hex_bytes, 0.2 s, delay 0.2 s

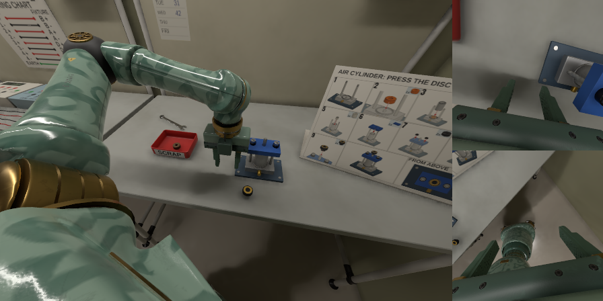R 398 129 22, 0 100 0, 75 0 -67, 110. L 3 336 297, 0 100 1, 99 0 -16, 46. Base. Head 42 44. Camera 393, 0 69 72, 100 0 0

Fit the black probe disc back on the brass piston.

8008008008008008000007579198207FF8018F3956800800800800800
